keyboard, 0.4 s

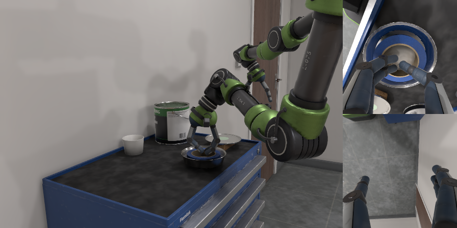R 421 256 1561, 0 100 0, -84 0 55, 126, tips 0 -75 146, 12 74 147, -12 74 147. L 97 333 986, 0 100 0, -100 0 5, 2, tips 0 7 139, 12 -12 142, -12 -12 143. Camera 382, -1 20 98, 100 3 0

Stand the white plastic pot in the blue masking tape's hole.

L> z30
